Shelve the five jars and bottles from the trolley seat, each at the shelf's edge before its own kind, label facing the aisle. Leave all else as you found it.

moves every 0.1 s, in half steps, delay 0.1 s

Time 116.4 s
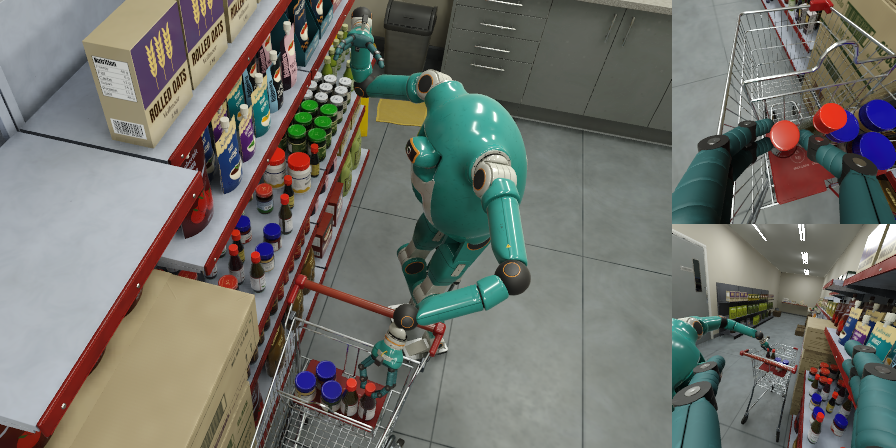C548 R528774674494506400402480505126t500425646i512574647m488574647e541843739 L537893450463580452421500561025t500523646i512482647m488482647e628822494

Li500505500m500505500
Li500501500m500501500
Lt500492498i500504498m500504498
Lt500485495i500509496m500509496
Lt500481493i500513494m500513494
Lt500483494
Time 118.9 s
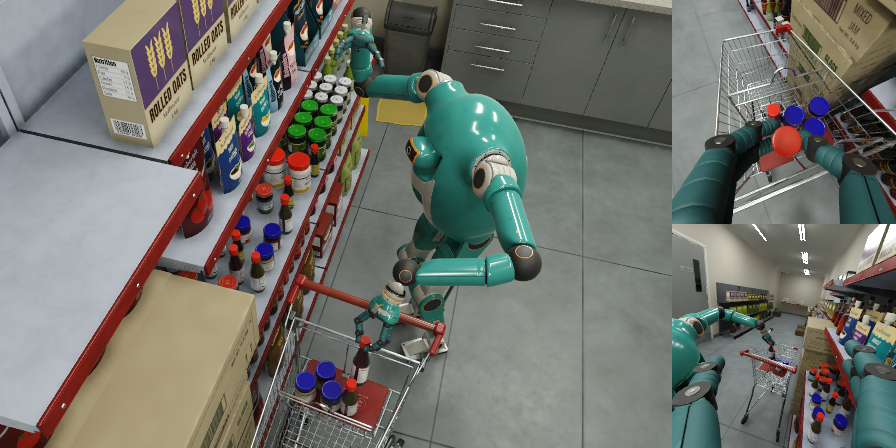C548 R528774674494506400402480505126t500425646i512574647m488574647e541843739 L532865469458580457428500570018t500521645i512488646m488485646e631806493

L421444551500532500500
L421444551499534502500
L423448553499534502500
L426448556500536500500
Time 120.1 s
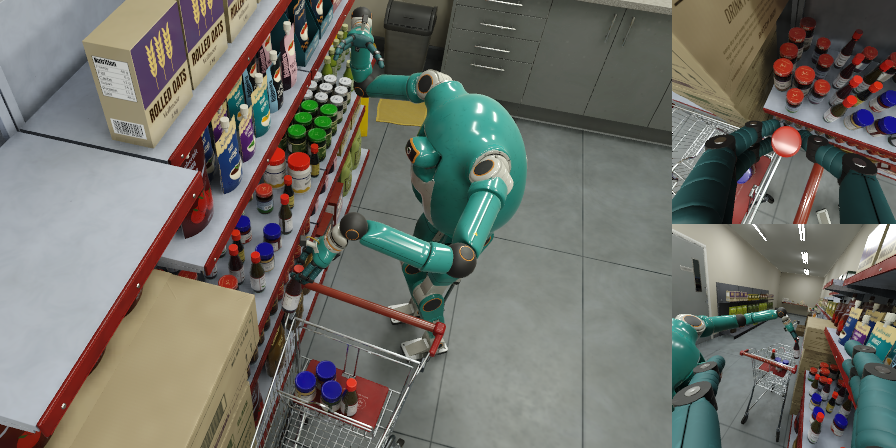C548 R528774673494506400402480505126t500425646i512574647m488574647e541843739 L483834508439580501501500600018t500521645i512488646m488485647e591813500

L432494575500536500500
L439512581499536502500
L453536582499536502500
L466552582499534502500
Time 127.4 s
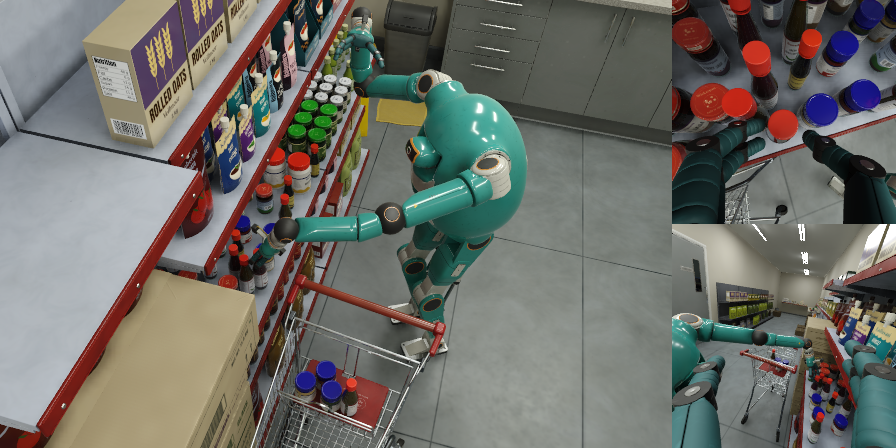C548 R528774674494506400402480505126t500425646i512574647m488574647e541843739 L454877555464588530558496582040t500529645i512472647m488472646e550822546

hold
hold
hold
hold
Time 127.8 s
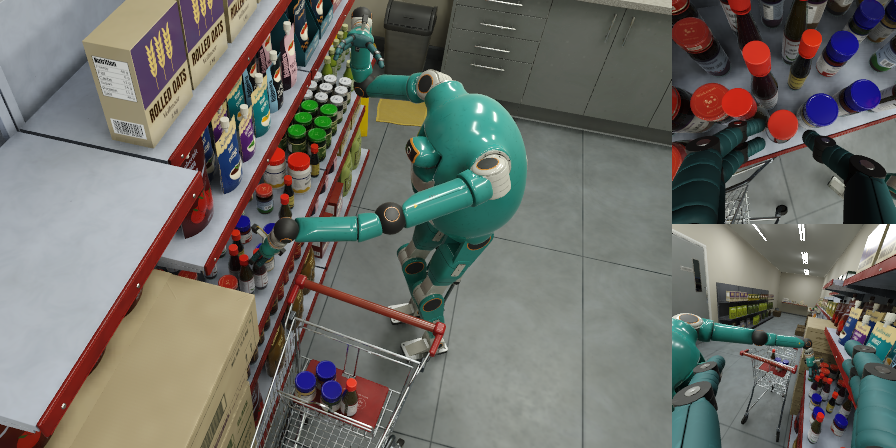C548 R528774674494506400402480505126t500425646i512574647m488574647e541843739 L454877555464588530558496582040t500529645i512472647m488472646e550822546

hold
L499500502499488497500
L499500504497476497500
L497500503494470498500
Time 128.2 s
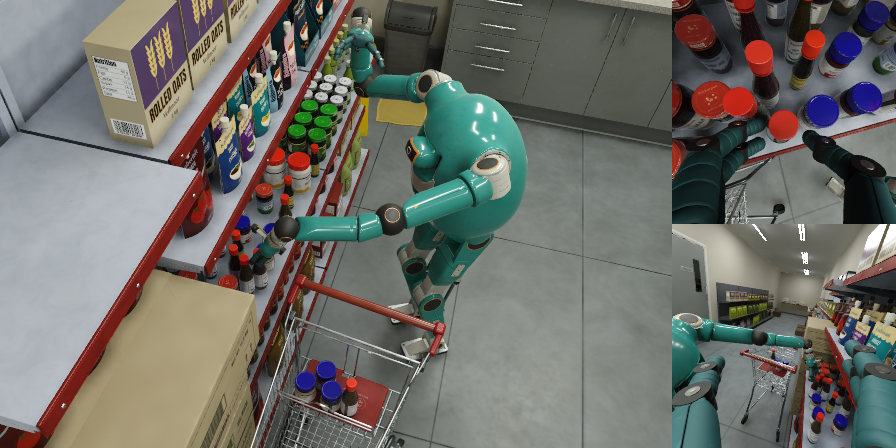C548 R528774674494506400402480505126t500425646i512574647m488574647e541843739 L454877556463589528553496585040t500529645i512472647m488472646e550822545

L496498505496470499500
L494498506497470497500
L494500506497470497500
L493498508494470498500
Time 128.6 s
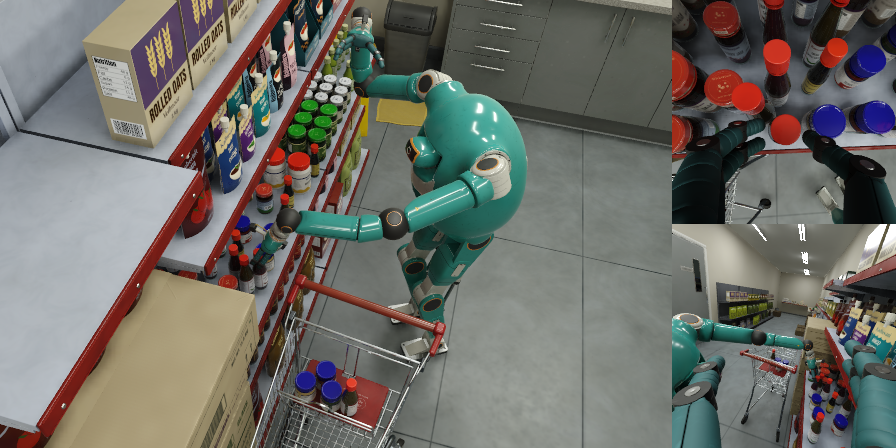C548 R528774673494506400402480505126t500425646i512574647m488574647e541843739 L453877556460590516532498595040t500529645i512472647m488472646e552824542

L494498506494472498500
L496498507498482499500
hold
hold
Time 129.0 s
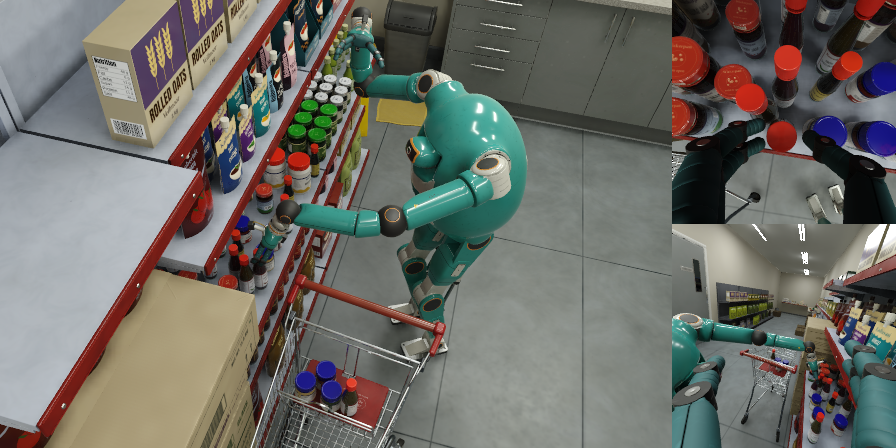C548 R528774674494506400402480505126t500425646i512574647m488574647e541843739 L452877558458591507516500599040t500529645i512472647m488472646e551823544

hold
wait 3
L500502500
hold
hold
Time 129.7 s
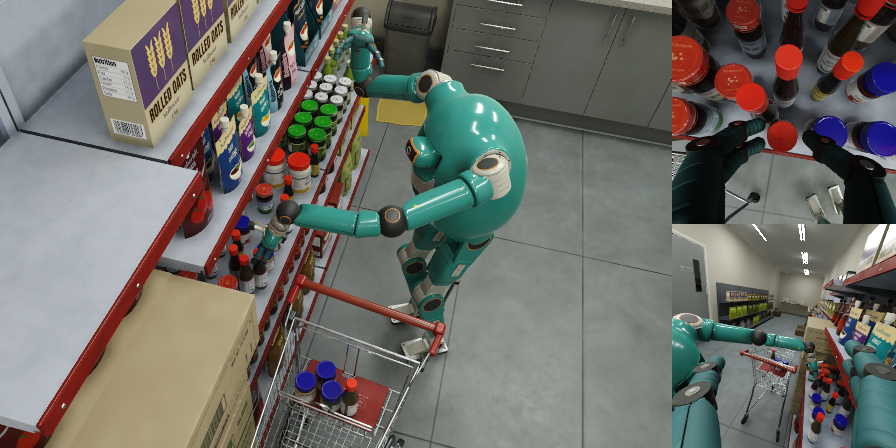C548 R528774674494506400402480505126t500425646i512574647m488574647e541843739 L452877557458591507516500599040t500529645i512472647m488472646e551823544

hold
Lt500497500i500504500m500504500
Lt500496500i500505500
Li500505500m500504500
Lt500496500i500505500m500504500
Lt500496500i500505500m500504500
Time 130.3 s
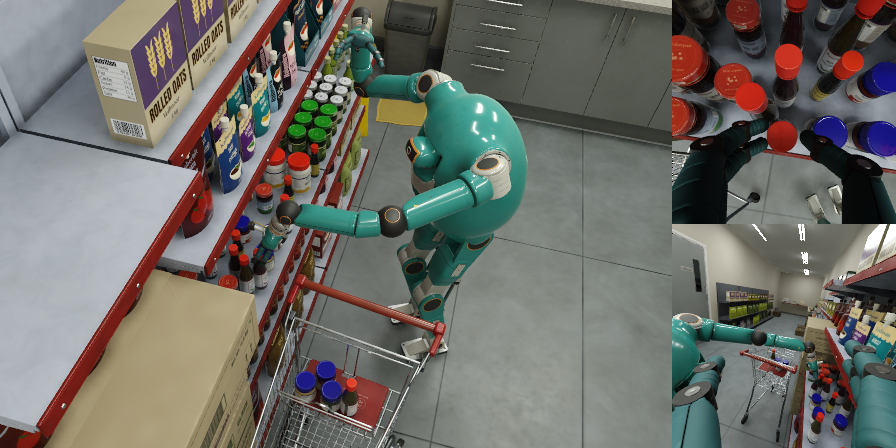C548 R528774674494506400402480505126t500425646i512574647m488574647e541843739 L452877557458591507517500599033t500526645i512476647m488475646e551823544

Li500505500m500504500
Lt500496501i500502500m500504501
Lt500496501i500499500m500504501
Lt500496500m500505500
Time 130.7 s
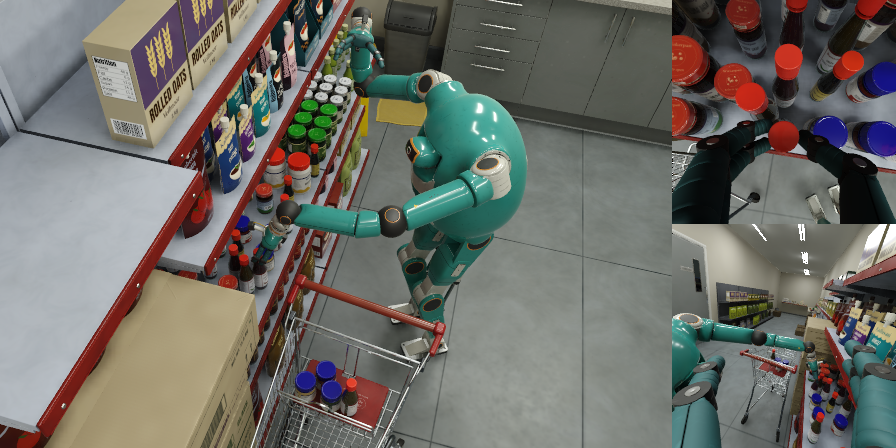C548 R528774674494506400402480505126t500425646i512574647m488574647e541843739 L452877557458591507516500599025t500522645i512480647m488480647e551823544

Lt500501500m500506500
Lt500498499i500502499m500502499
Lt500493498i500505498m500504498
Lt500489496i500508498m500506497
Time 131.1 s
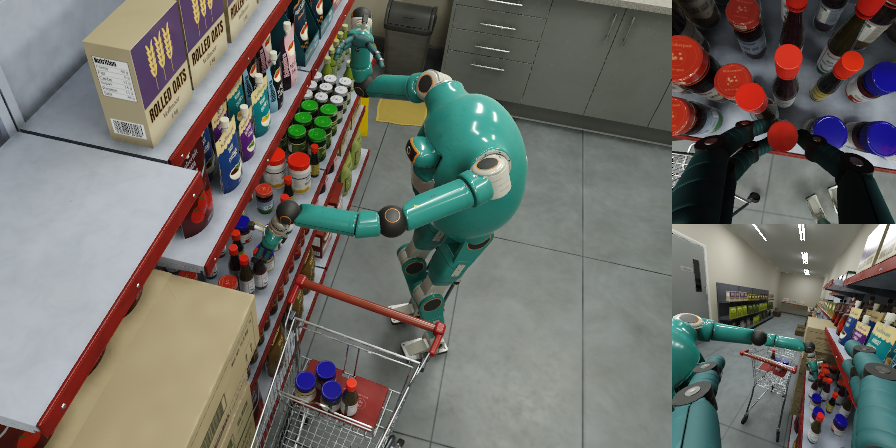C548 R528774674494506400402480505126t500425646i512574647m488574647e541843739 L452877557458591507517500599022t500520646i512479647m488483647e551823544

Lt500490497
Lm500507498
hold
hold
L503496499i500508498
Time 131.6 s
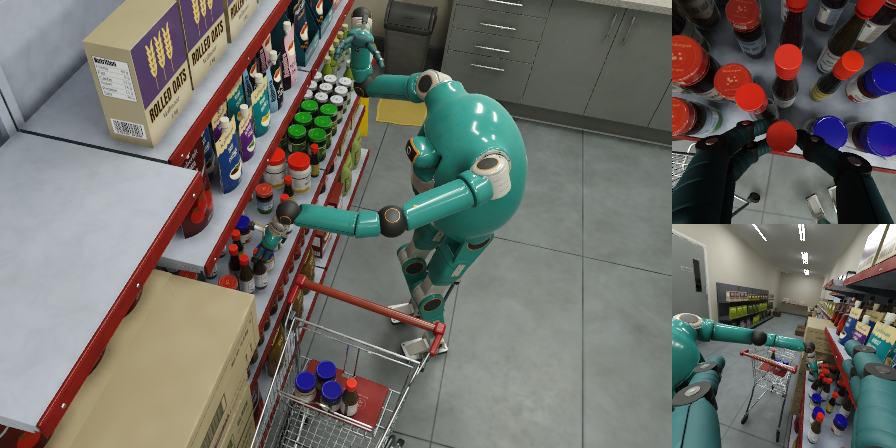C548 R528774674494506400402480505126t500425646i512574647m488574647e541843739 L452877557458591507517500599020t500518645i512480647m488483647e551823544

L505490497t500491497m500508498
L510490495t500490496m500508497
L514492496t500489496i500509497m500508497e510508482
L514496494t500488496i500510497m500509497e511510485
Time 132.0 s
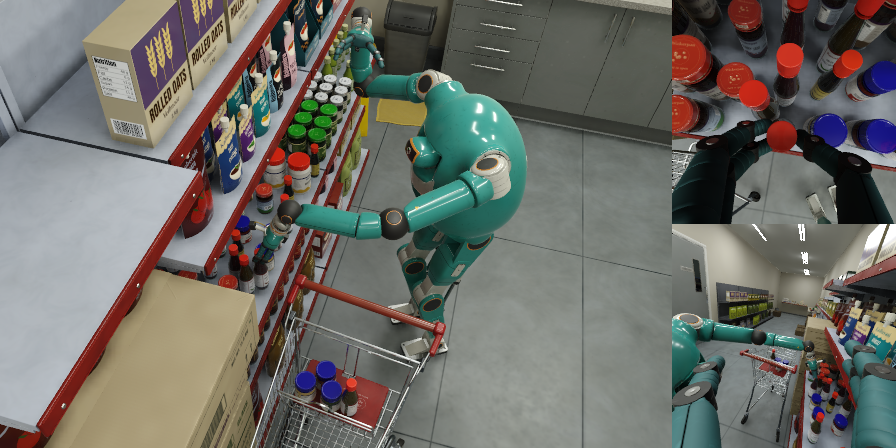C548 R528774674494506400402480505126t500425646i512574647m488574647e541843739 L454876557458591507517500599019t500518645i512480647m488484647e552823541

L512496495e509506486
Le503502490
hold
hold
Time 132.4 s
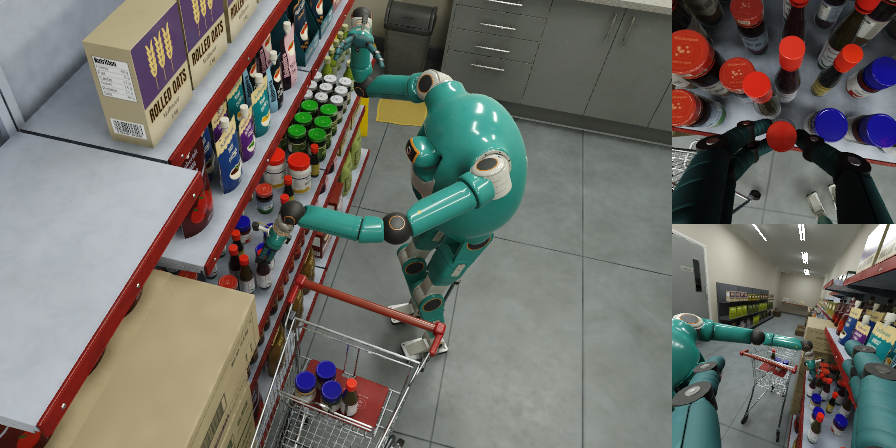C548 R528774673494506400402480505126t500425646i512574647m488574647e541843739 L456876556458591507516500599019t500518646i512480647m488484647e554825539

hold
hold
hold
L502498501
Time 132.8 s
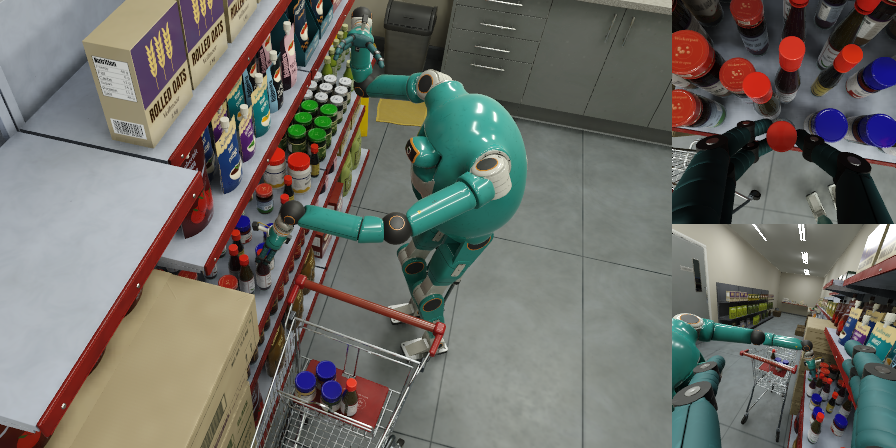C548 R528774674494506400402480505126t500425646i512574647m488574647e541843739 L456876556458591507516500599019t500518646i512480647m488484647e554825538

L502500501
L501504498
L501506498
L500504500
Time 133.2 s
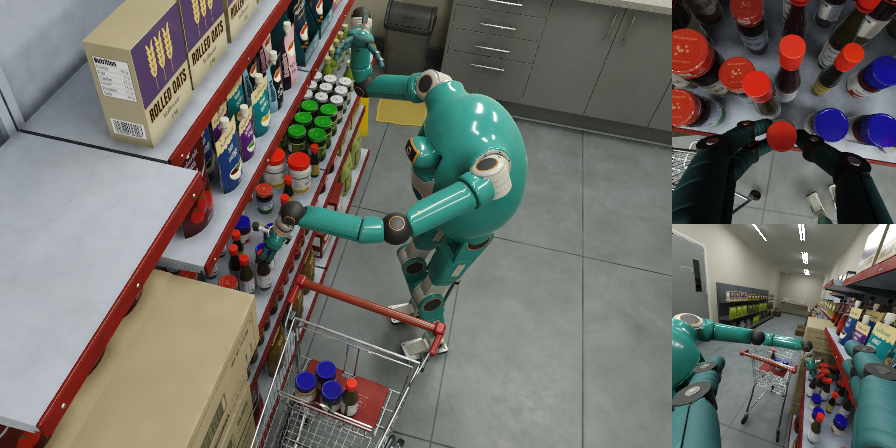C548 R528774674494506400402480505126t500425646i512574647m488574647e541843739 L456877556458591507516500599019t500518646i512480647m488483647e554825538

L501502503
hold
hold
L501500498
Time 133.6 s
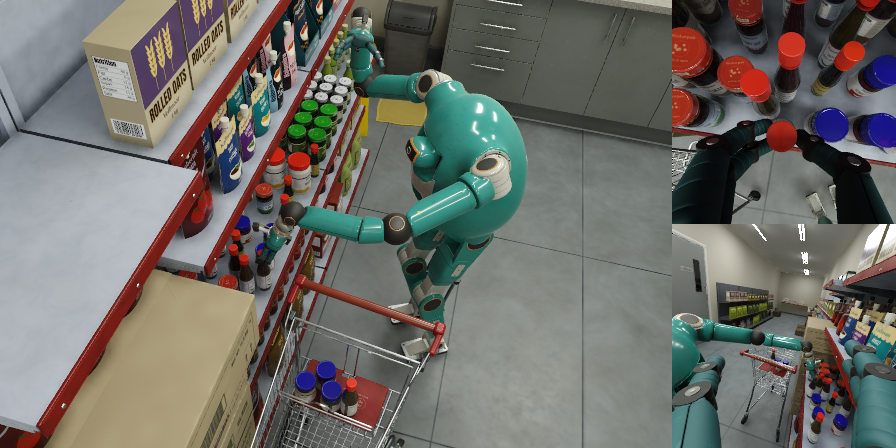C548 R528774674494506400402480505126t500425646i512574647m488574647e541843739 L456877556458591507517500599019t500518646i512480647m488483647e554825538

hold
L500502500t500494498i500505499m500505499
L500500500t500501500i500501500m500500501
Lt500502500i500499500m500498500
Lt500502500i500497500m500497500
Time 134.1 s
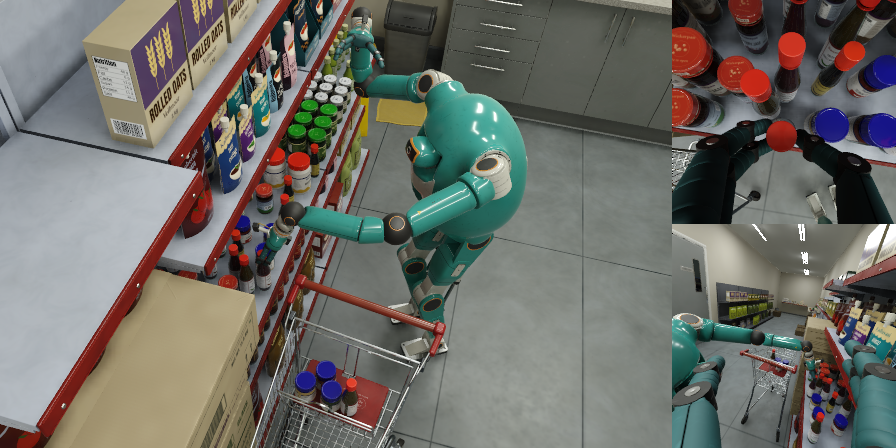C548 R528774674494506400402480505126t500425646i512574647m488574647e541843739 L456877556458591507517500599021t500519646i512479647m488483647e554825539

Lt500503500i500496500m500496500
Lt500508500i500492500m500491500
Lt500509499m500491499
Lt500506499i500497499
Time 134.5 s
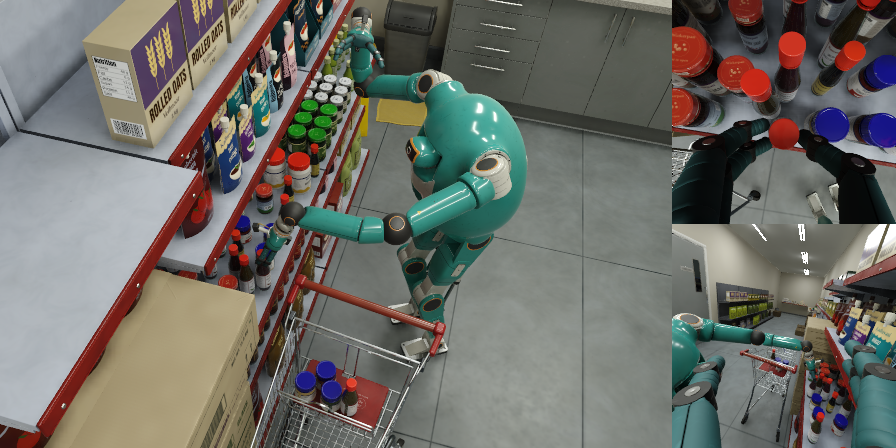C548 R528774674494506400402480505126t500425646i512574647m488574647e541843739 L456877556458591507516500599030t500523646i512475647m488479647e554825539

R500500500
hold
hold
hold
L513482493
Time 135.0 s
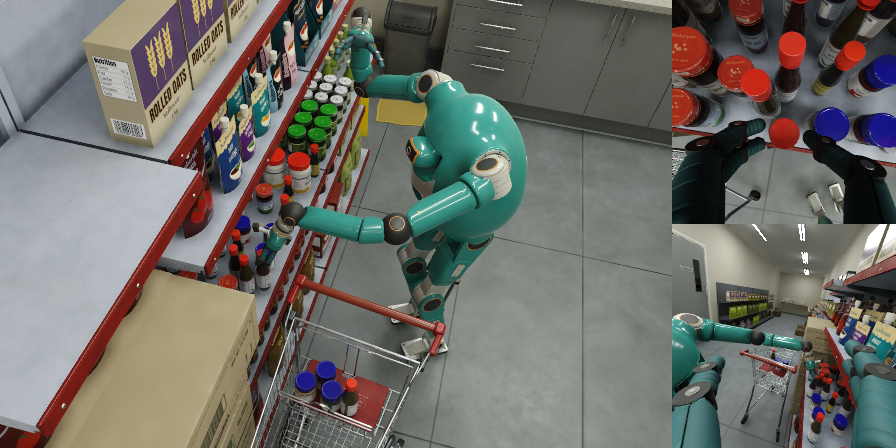C548 R528774674494506400402480505126t500425646i512574647m488574647e541843739 L456877556458591507516500599040t500529645i512472646m488472646e554825538

L529464482
L546458460500498500500
L558466443500494500500
L563476425500486500500
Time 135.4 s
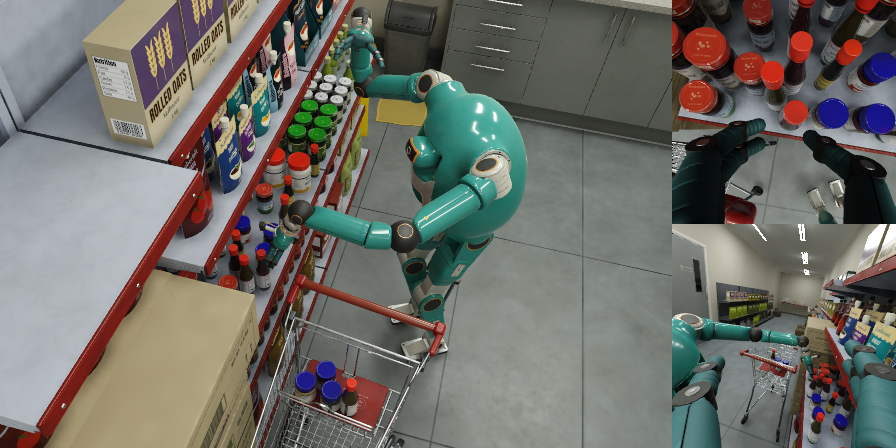C548 R528774674494506400402480505126t500425646i512574647m488574647e541843739 L463871550458591506515500599041t500529645i512472646m488472646e559824530

L564482417501480503500
L563486413501474504500
L563490413500472506500
L563496413501468504500
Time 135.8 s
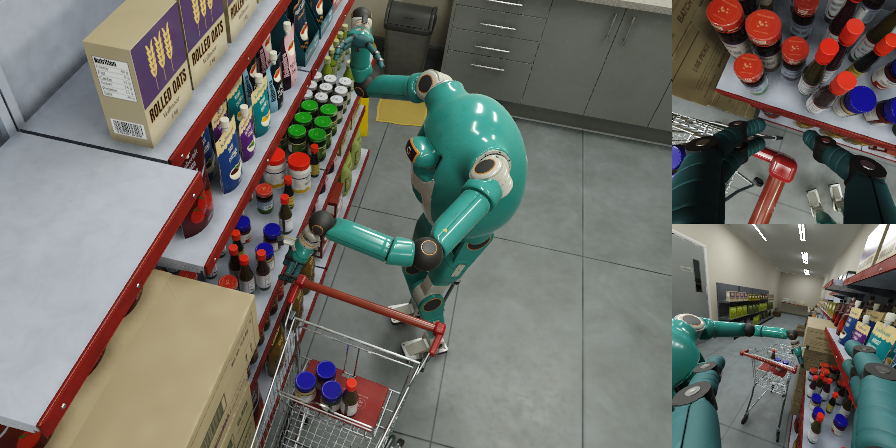C548 R528774674494506400402480505126t500425646i512574647m488574647e541844739 L476867532455589499499500600041t500529645i512472646m488472646e573823514

L561498412501466504500
L560502416498464506500e566500462
L559506418498464506500
L559508420498464506500
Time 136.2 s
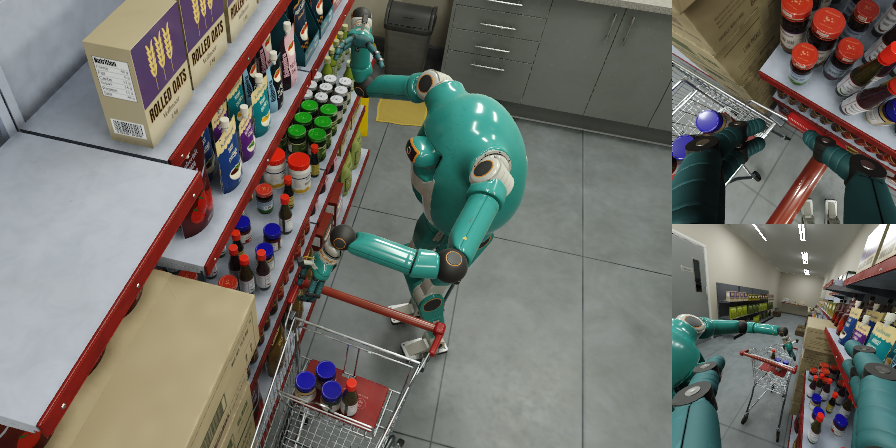C548 R528774674494506400402480505126t500425646i512574647m488574647e541843739 L488867516453588489477500597041t500529645i512472646m488472646e588823503

L559508418496464505500
L559508420496464505500
L559508418496464505500
L560510416496464505500
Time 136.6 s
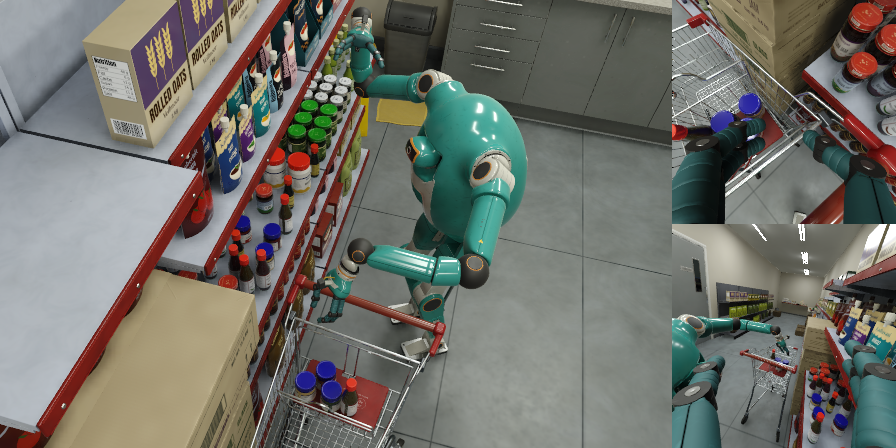C548 R528774674494506400402480505126t500425646i512574647m488574647e541843739 L500869498454585475452500588041t500529645i512472646m488472646e601821498

L560512414496466505500
L561514412494468505500
L561514412495470503500
L555516417497476501500
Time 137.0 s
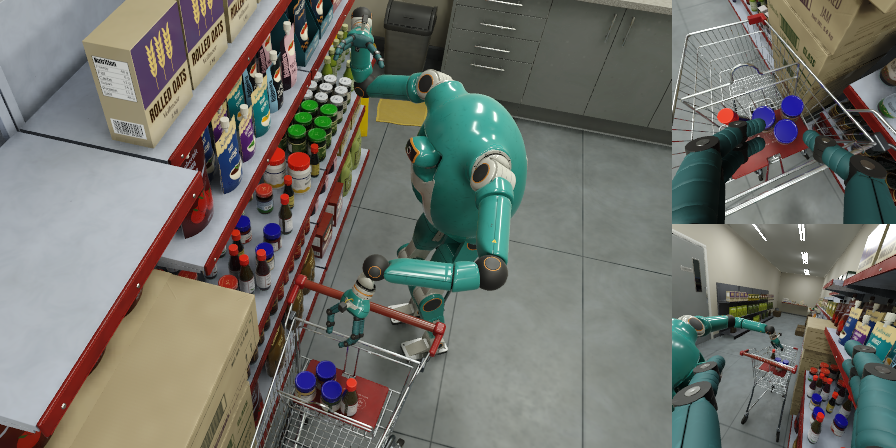C548 R528774674494506400402480505126t500425646i512574647m488574647e541843739 L513871479459582461431500573041t500529645i512472646m488472646e612818495

L550516421497482501500
L542520433497488501500
L531524442
L516528457
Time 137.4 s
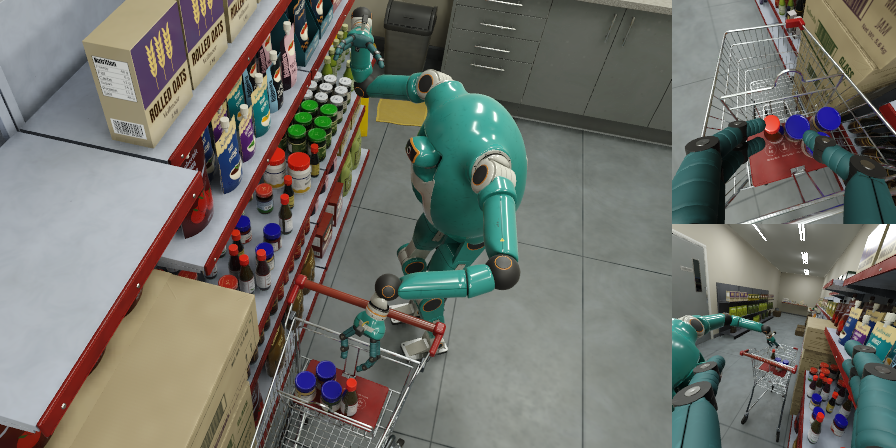C548 R528774674494506400402480505126t500425646i512574647m488574647e541843739 L524875462464581454422500562041t500529645i512472646m488472646e619816493

L505528472
L500518487
hold
hold
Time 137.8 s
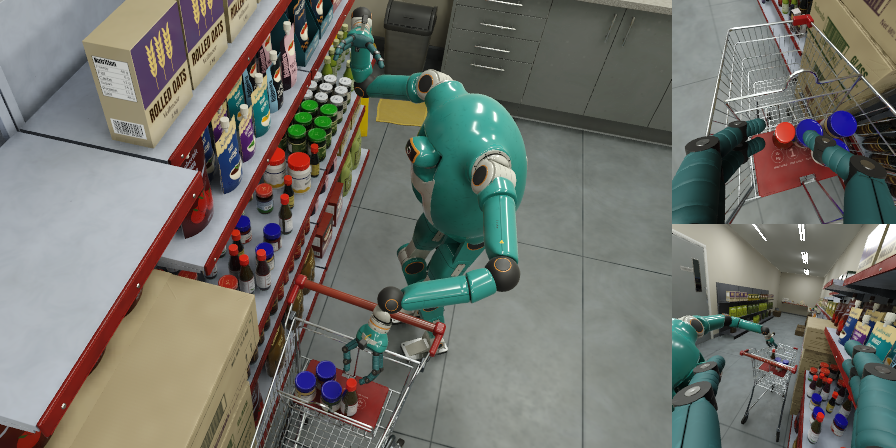C548 R528774673494506400402480505126t500425646i512574647m488574647e541843739 L526880455464581454421500562041t500529645i512472646m488472646e620818494

hold
L495520494503498499500
L489538488508498496500
L488546490
L494544494503500497500
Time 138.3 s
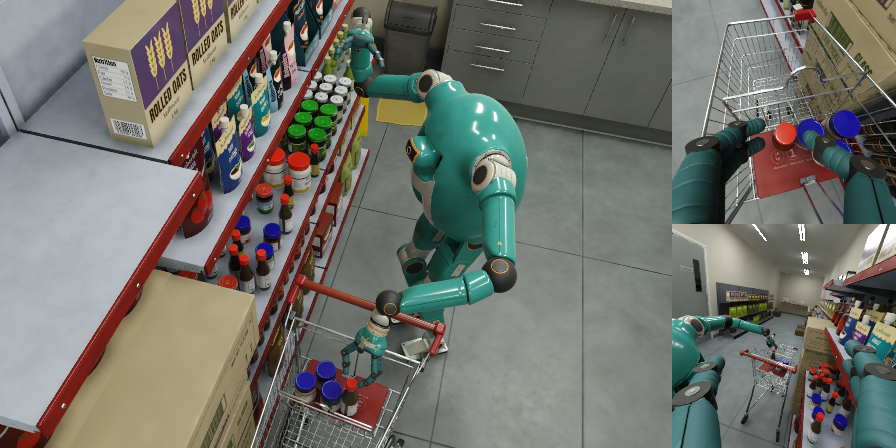C548 R528774674494506400402480505126t500425646i512574647m488574647e541843739 L525884454466583456421500561041t500529645i512472646m488472646e617821494

L499538497
L499528497
L500516500
hold
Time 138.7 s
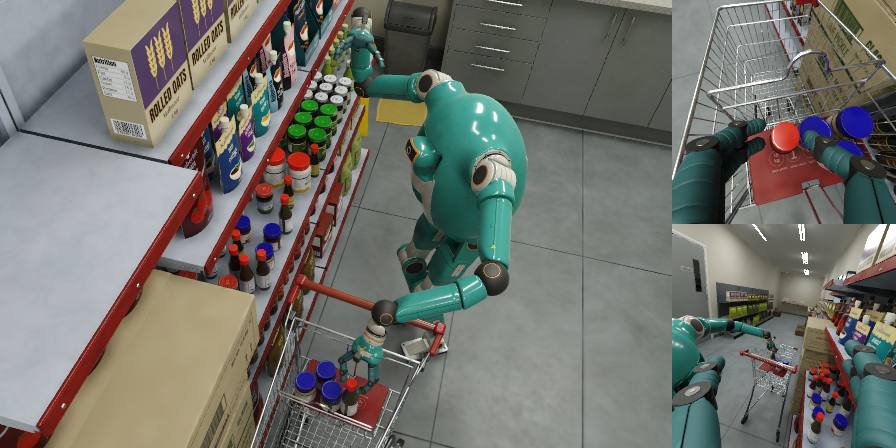C548 R528774674494506400402480505126t500425646i512574647m488574647e541843739 L524892453467584457421500561041t500529645i512472646m488472646e615825495

hold
hold
Lt500497500i500504500m500504500
Lt500496500
Li500504500m500505500
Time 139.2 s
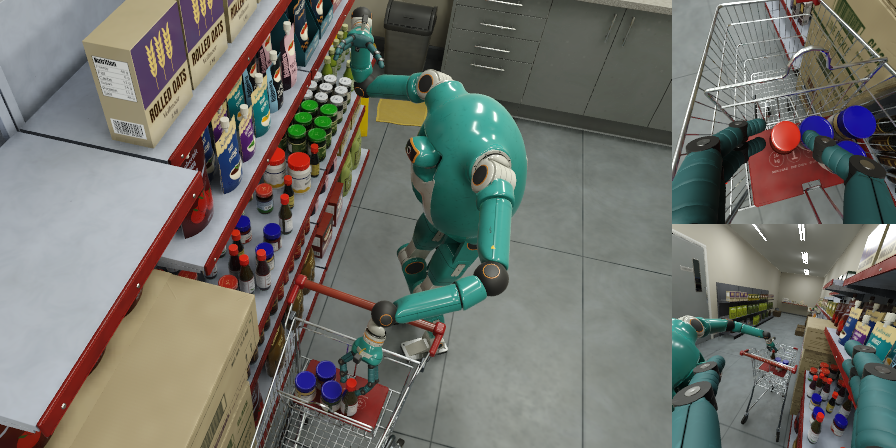C548 R528774674494506400402480505126t500425646i512574647m488574647e541843739 L524893453467584457421500561038t500528645i512474646m488473646e615826495

Lt500496500i500504500m500504500
Lt500496500i500504500m500504500
Lt500496500i500504500m500504500
Lt500496500i500504500m500504500
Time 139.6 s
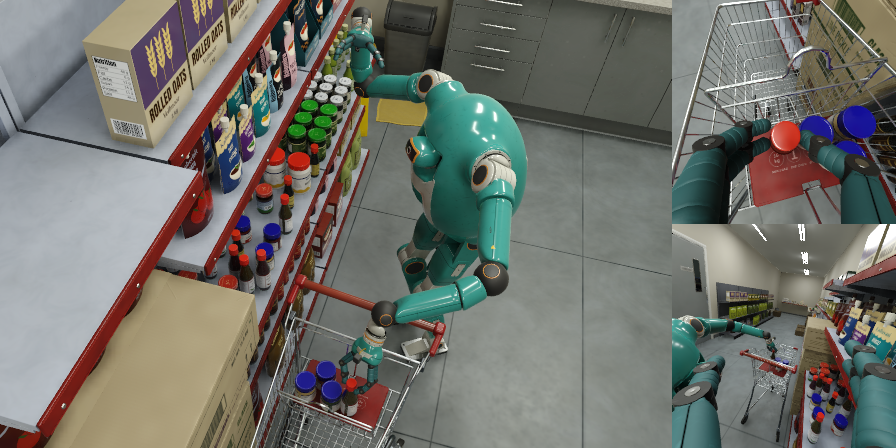C548 R528774674494506400402480505126t500425646i512574647m488574647e541843739 L524893453467584457421500561028t500523645i512478646m488478646e615826495

Lt500496500i500504500m500504500
Lt500499500i500504500m500504500
Li500499500m500499500
Lt500494498i500503499m500503499
Lt500488496i500507497m500507497
Lt500485494i500511496m500511496
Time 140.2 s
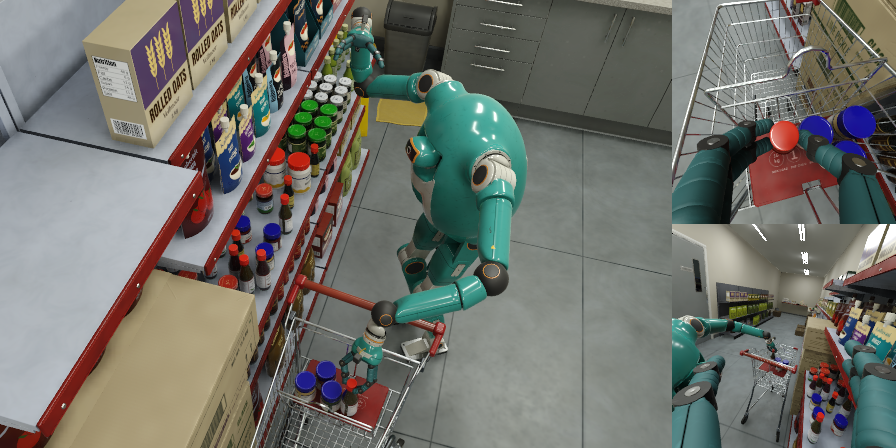C548 R528774674494506400402480505126t500425646i512574647m488574647e541843739 L524893453467584457421500561023t500521645i512481646m488481646e615826495

hold
Lt500487495i500511496m500511496
hold
hold
L503476503
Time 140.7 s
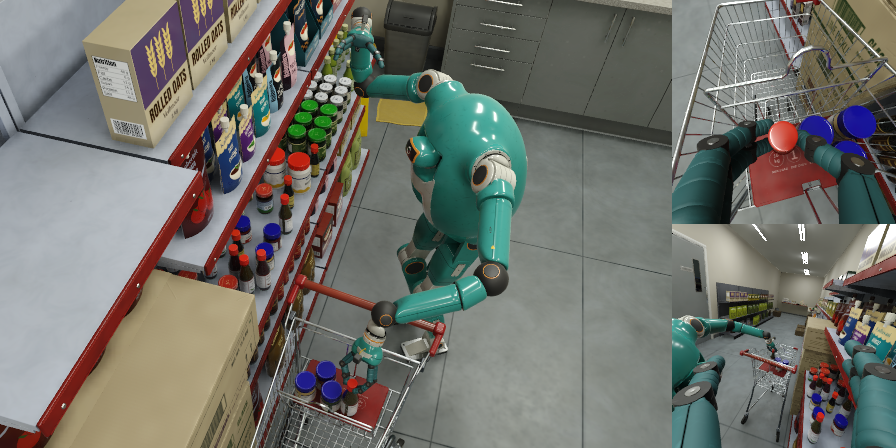C548 R528774674494506400402480505126t500425646i512574647m488574647e541843739 L524893453467584457421500561020t500519644i512482646m488482646e615826495

L506452506
L512426516
L517414533
L519404548500506500500
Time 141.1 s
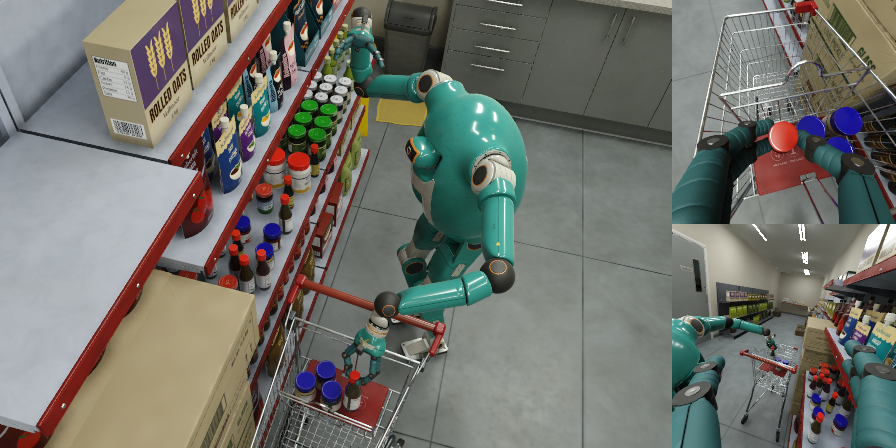C548 R528774673494506400402480505126t500425646i512574647m488574647e541843739 L526882456467584457421500561020t500519644i512482646m488482646e617820494

L515404559500512500500
L502408568500516500500
L486414571502522501500
L470418575502526501500
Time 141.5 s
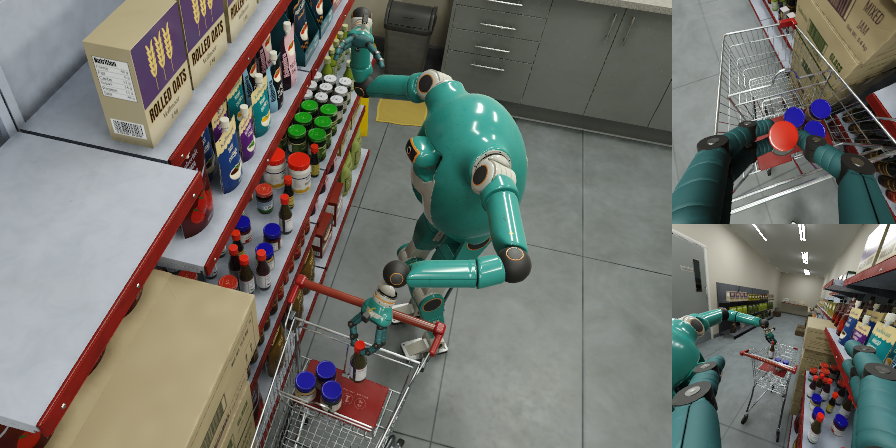C548 R528774673494506400402480505126t500425646i512574647m488574647e541843739 L528863469463583459427500568020t500519644i512482646m488482646e624807493

L460422575500528500500
L456430581501532498500
L457432583500534500500
L462436587500534500500
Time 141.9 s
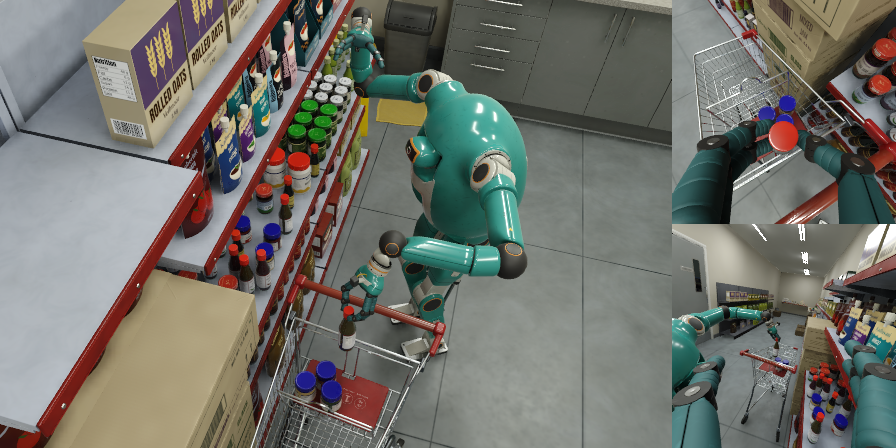C548 R528774673494506400402480505126t500425646i512574647m488574647e541843739 L520847486455584469444500583020t500519644i512482646m488482646e621804493

L467440592500536500500
L470446597502538501500
L471452598502538501500
L470460602500538500500
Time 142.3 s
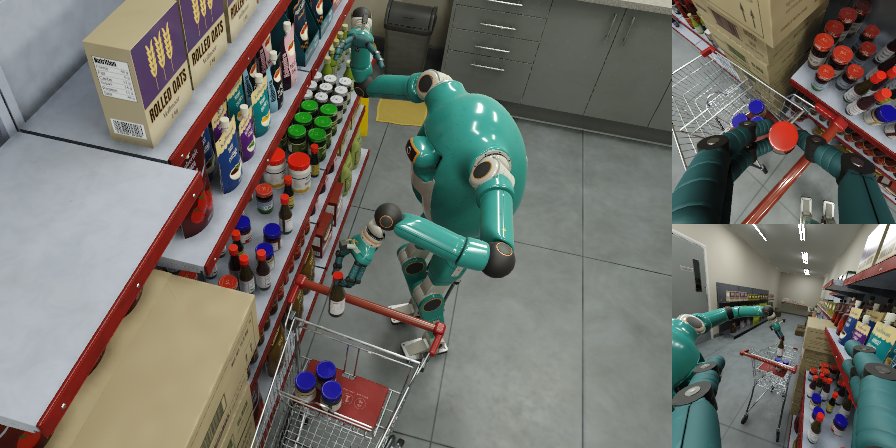C548 R528774673494506400402480505126t500425646i512574647m488574647e541843739 L513835506448584482468500595020t500519644i512482646m488482646e613804494

L470470604500540500500
L469484606500540500500
L465496606500538500500
L460516603502536501500
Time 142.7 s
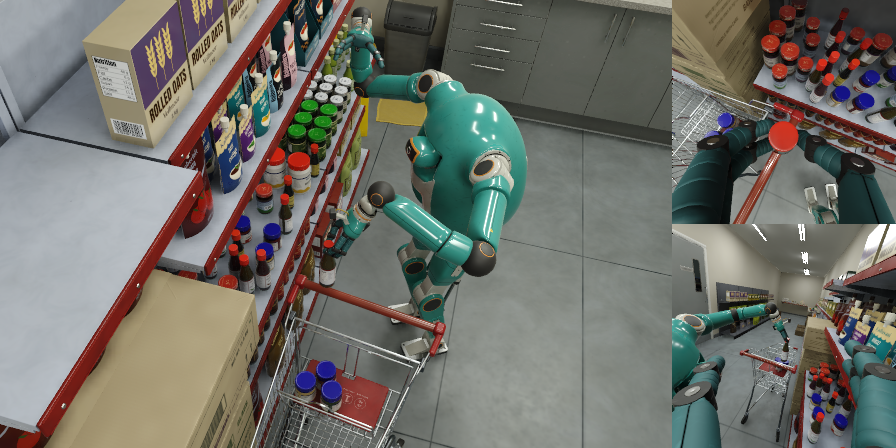C548 R528774673494506400402480505126t500425646i512574647m488574647e541843739 L506829528445584497496501600020t500519644i512482646m488482646e602806496

L456534595502536501500
L452550586500536500500
L449562576500534500500
L446572565500530500500
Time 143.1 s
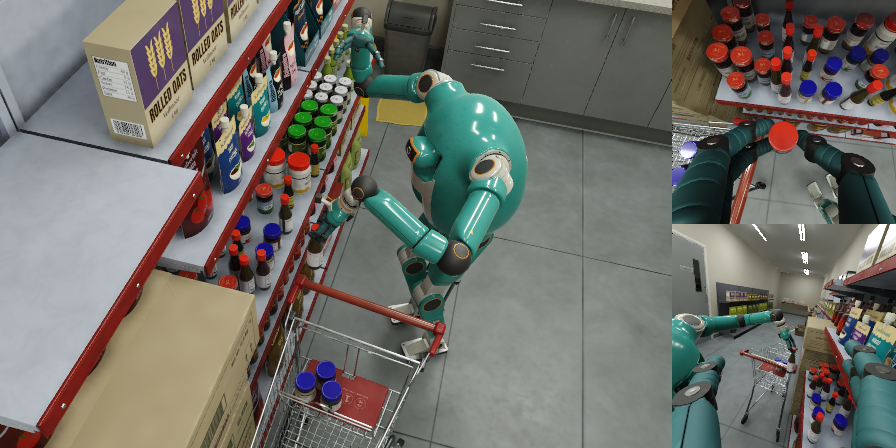C548 R528774673494506400402480505126t500425646i512574647m488574647e541843739 L498836547447584510520500598020t500519644i512482646m488482646e588813502

L444578558500528500500
L443578554499526502500
L445576550501522503500
L449570543501516503500
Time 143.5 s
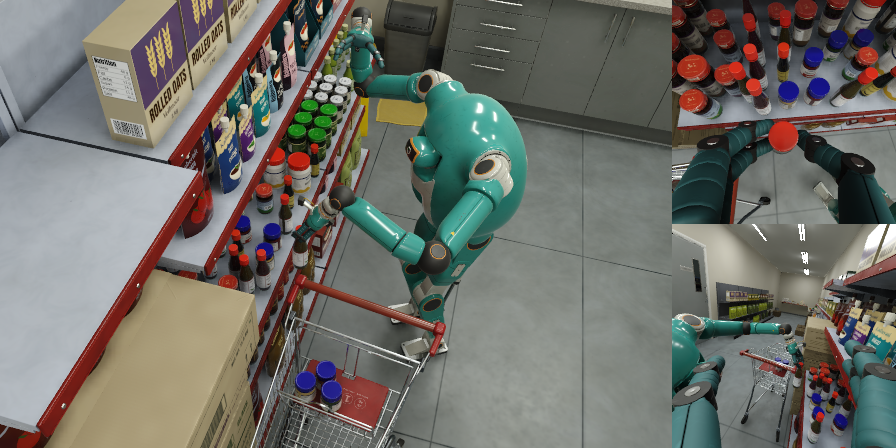C548 R528774673494506400402480505126t500425646i512574647m488574647e541843739 L484855562451584523542500591020t500519644i512482646m488482646e577822510

L455562538500512500500
L461552532
L466544527
L474534521
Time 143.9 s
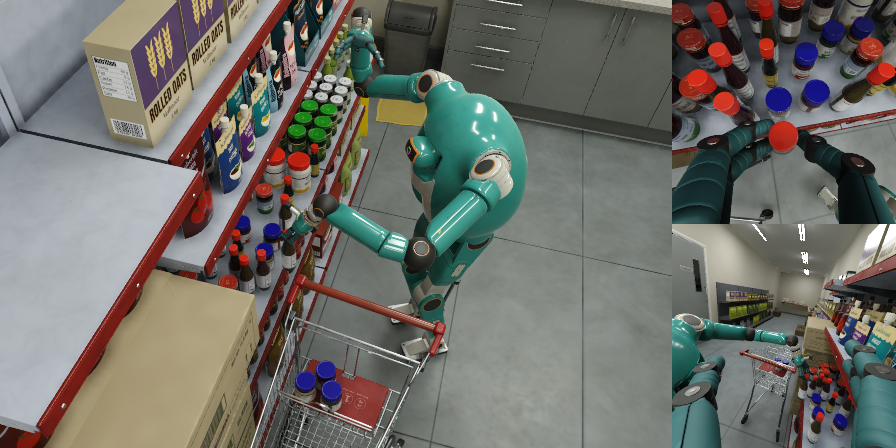C548 R528774673494506400402480505126t500425646i512574647m488574647e541843739 L476867569453584527549500587020t500519644i512482646m488482646e569829519

L481522515
L489510507
hold
hold
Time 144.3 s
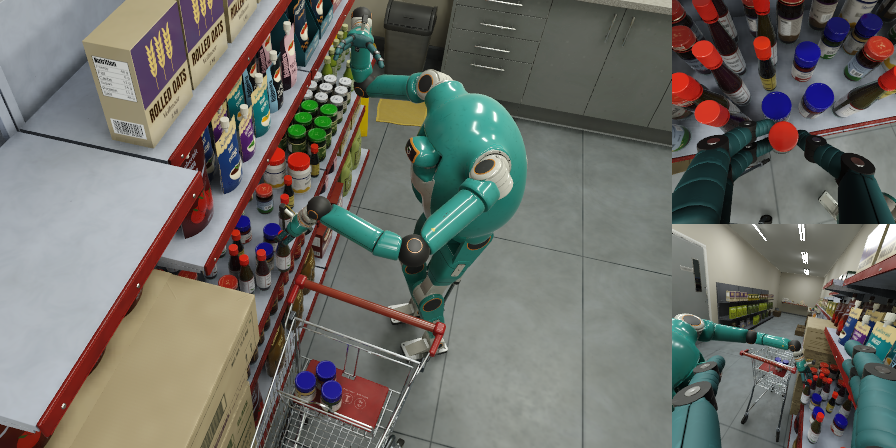C548 R528774674494506400402480505126t500425646i512574647m488574647e541843739 L471872572453584526549500587020t500519644i512482646m488482646e566832524

hold
hold
hold
hold
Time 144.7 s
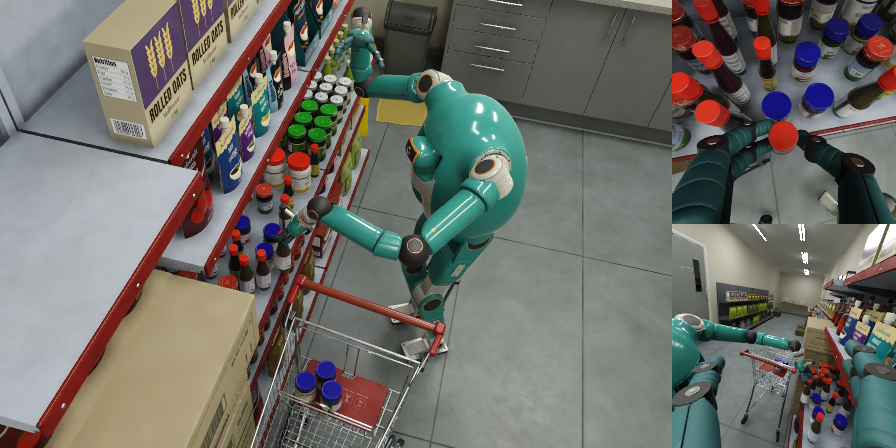C548 R528774673494506400402480505126t500425646i512574647m488574647e541843739 L471872572452584526549500587020t500519644i512482646m488482646e566832524

hold
hold
hold
L489506507
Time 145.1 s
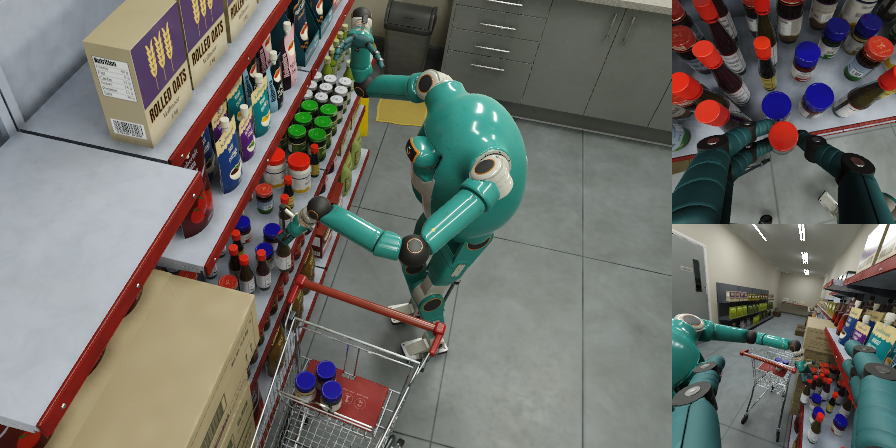C548 R528774673494506400402480505126t500425646i512574647m488574647e541843739 L471872572452584526549500587020t500519644i512482646m488482646e566832524

L479510514
L469508518
L465500512
L465498510
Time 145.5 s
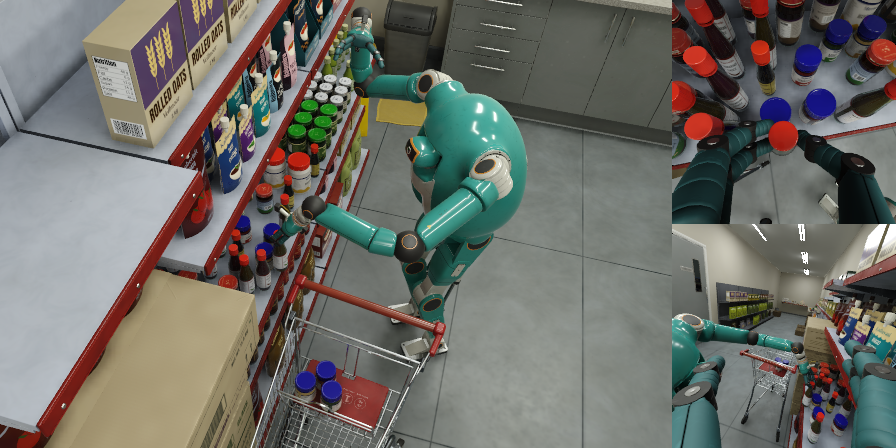C548 R528774674494506400402480505126t500425646i512574647m488574647e541843739 L466874575453584526549500587020t500519644i512482646m488482646e563832528

L465498510
L470498508499500502500
L479498506
L497500503
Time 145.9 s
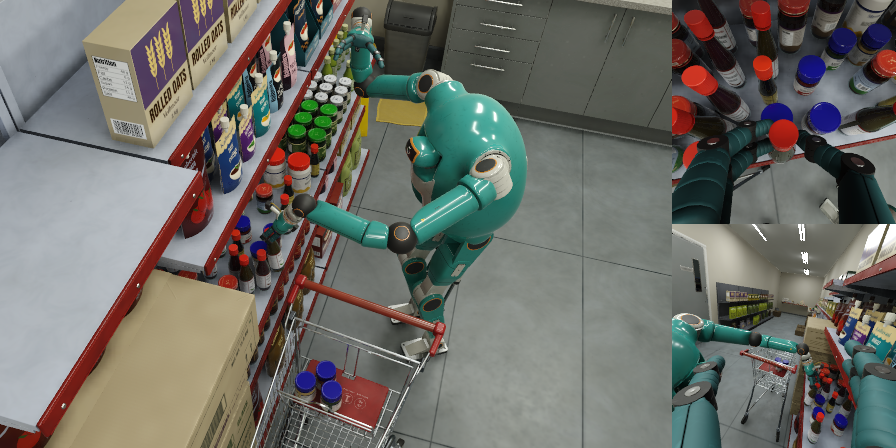C548 R528774674494506400402480505126t500425646i512574647m488574647e541843739 L459874577452584526549500587020t500519644i512482646m488483645e558830534

L511504499
L513510498
L507512498
L502512501
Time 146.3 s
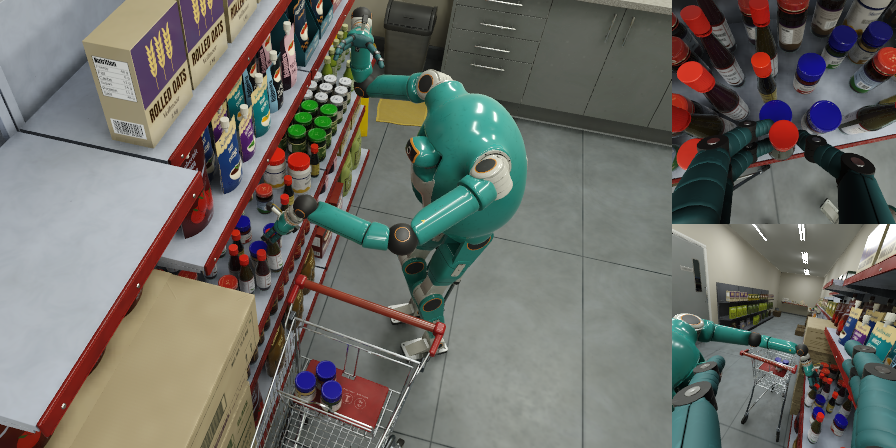C548 R528774673494506400402480505126t500425646i512574647m488574647e541843739 L461875577452584526549500587020t500519644i512482646m488483645e558831534

L500510500
hold
hold
L500506500t500490497i500508498m500507499
Lt500497499i500503499m500502499
